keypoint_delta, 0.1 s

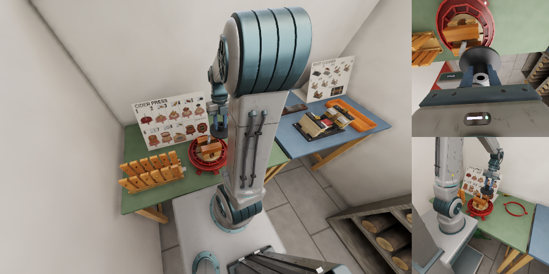R 69 485 432, 9 95 -29, 96 0 29, 31. Base. Camera 763, 0 80 60, 100 0 0

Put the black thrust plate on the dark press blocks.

R458494497530499508470499490 B500500500
